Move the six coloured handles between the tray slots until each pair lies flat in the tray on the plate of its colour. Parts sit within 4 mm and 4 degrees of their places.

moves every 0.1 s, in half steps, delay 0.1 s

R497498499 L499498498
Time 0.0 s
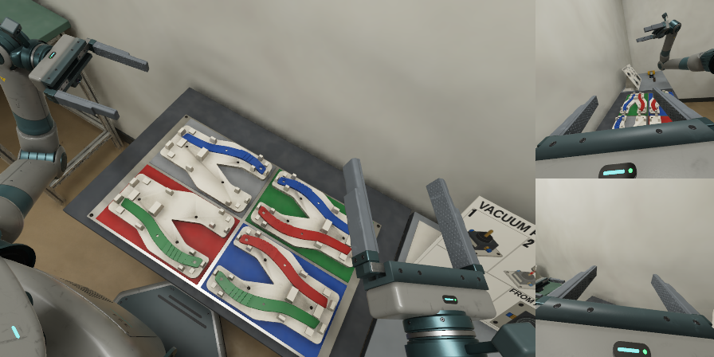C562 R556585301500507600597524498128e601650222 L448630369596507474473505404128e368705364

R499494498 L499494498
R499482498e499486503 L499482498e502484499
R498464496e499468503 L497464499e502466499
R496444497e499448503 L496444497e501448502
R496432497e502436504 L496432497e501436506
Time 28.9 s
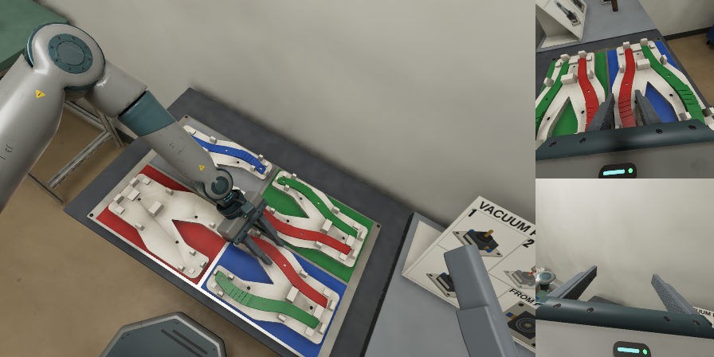C562 R565561268500507600597524498128e609626189 L533701302561568459444500417048e432598351

L497498499500500500460
L497498499500500500490
L499498498500500500490
L499498498500500500490
hold
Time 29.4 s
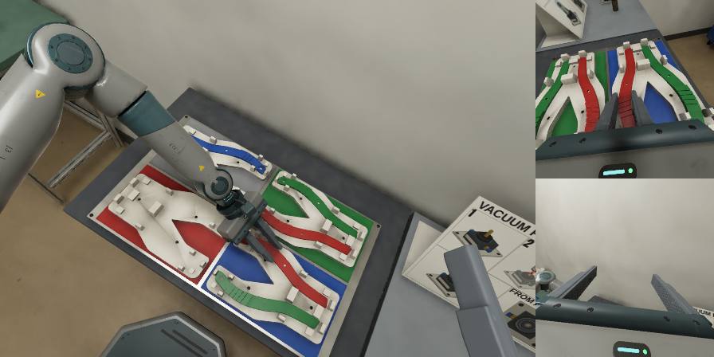C562 R565561268500507600597524498128e609626189 L533701302561568459445499417030e432598351

L497498499
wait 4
L497482499
L497466499
L498452501500498500500
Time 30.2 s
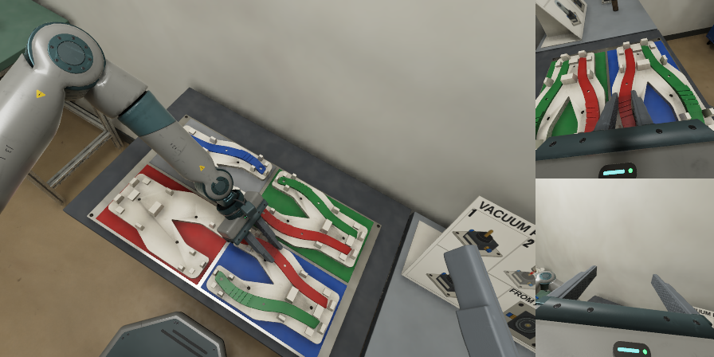C562 R565561268500507600597524498128e609626189 L533700302561568459445499417030e432598350

L495452504500494500500
L496464520500482500500
L494478538500466500500
L491486560499446498500
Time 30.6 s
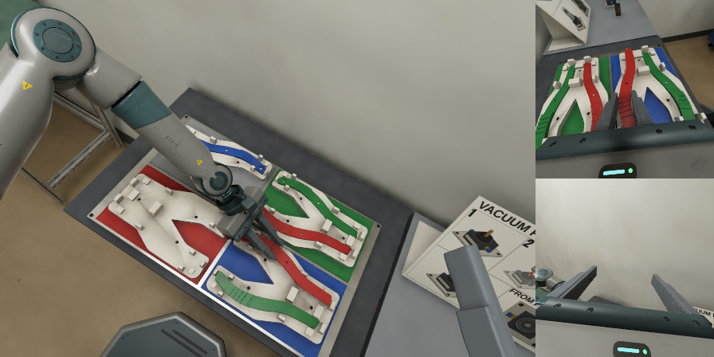C562 R565561268500507600597524498128e609626189 L533693303562568461448499415030e431591349

L487488578499428498500e492466493
L481488589500414500500e501466488
L477488594502408499500e510476488
L472490589503406501500e508504498
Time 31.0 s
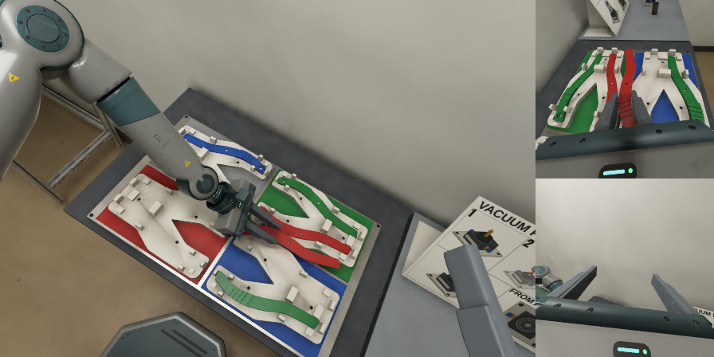C562 R565561268500507600597524498128e609626189 L532691314572568485481499402030e429585348

L464490582503404501500e502538513
L457494570501404502500e510556515
L447496560501404502500
L442496546500404500500
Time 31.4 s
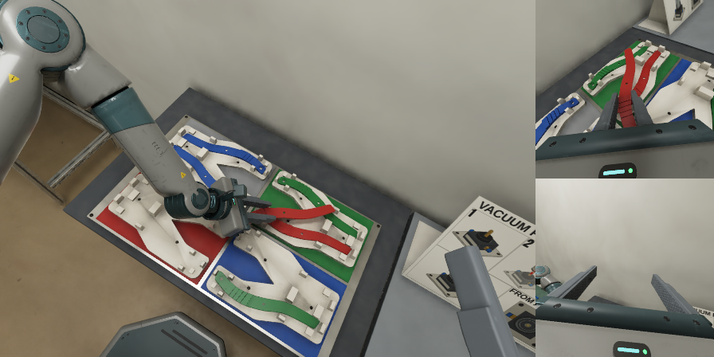C562 R565561268500507600597524498128e609626189 L527690330567568530541499409030e431590349

L438496533502404499500
L432498516503404501500
L423498502503404501500
L413500487501404502500e590534465
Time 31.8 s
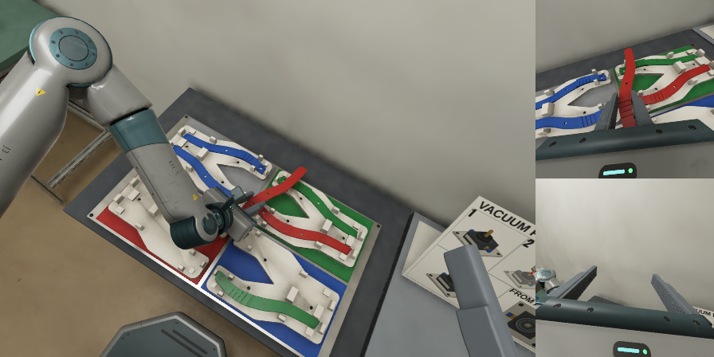C562 R565561268501507600597524498128e609626189 L516690336542568560582499443030e443596346

L407502474500404500500e589530459
L400504460500404500500e588516452
L393504445501406502500e585494447
L387506433501404502500e581478442
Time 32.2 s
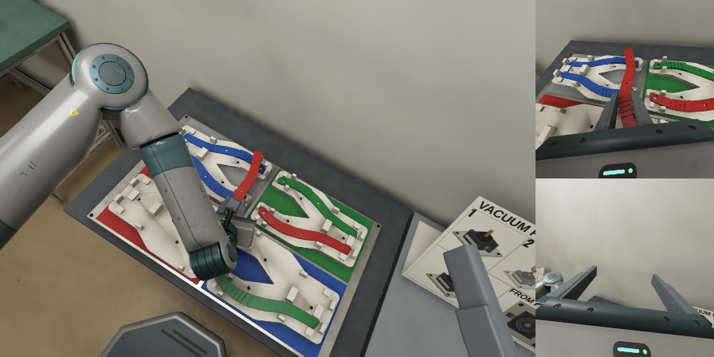C562 R565561268501507600597524498128e609626189 L501690332504569573600499494030e456598339

L382506422501404502500e569472446
L377508413500402500500e550482460
L374510406500404500500e523502484
L379510408500410500500
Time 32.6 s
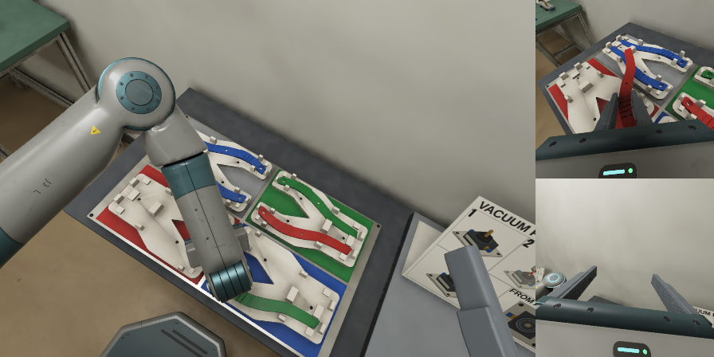C562 R565561268501507600597524498128e609626189 L481691320466568565589500547030e465595332

L392510415500420500500
L417508431498438501500
L442506450498458501500
L470502470498476501500
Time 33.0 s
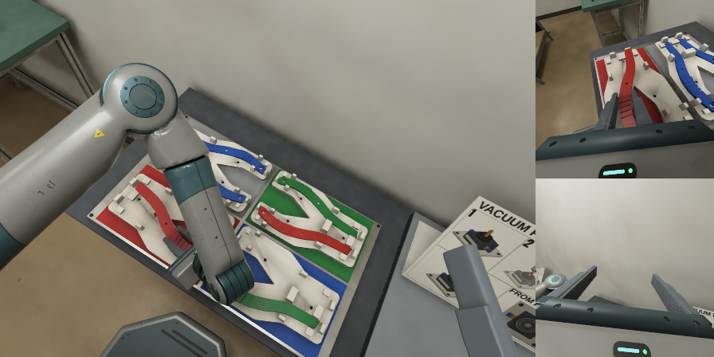C562 R565561268500507600597524498128e609626189 L464693308442568545561500579030e463599334

L486502485
L495500494
hold
hold
